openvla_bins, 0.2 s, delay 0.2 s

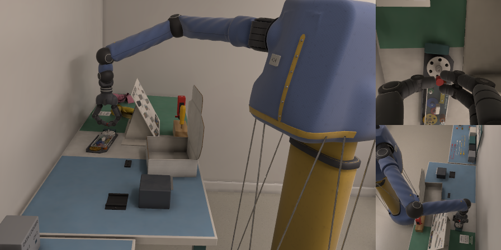R -421 1 1775, -4 95 32, 100 4 0, 6, tips 0 -16 158, 15 13 161, -15 12 160. Camera 666, 8 -94 -32

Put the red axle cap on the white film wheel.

127 132 130 128 128 128 5 128 128 128 128 128 128 128 128 128
